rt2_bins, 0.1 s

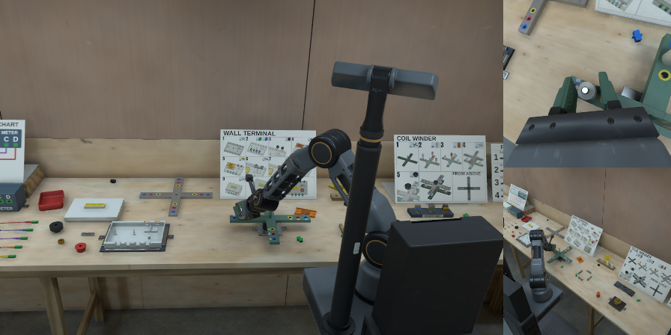R 522 342 90, 71 32 -62, 40 -91 0, 38. Base. Camera -862 573 978, 88 -16 -45, -17 -99 4

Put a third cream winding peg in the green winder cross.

0 120 120 140 128 128 123 152 128 128 128
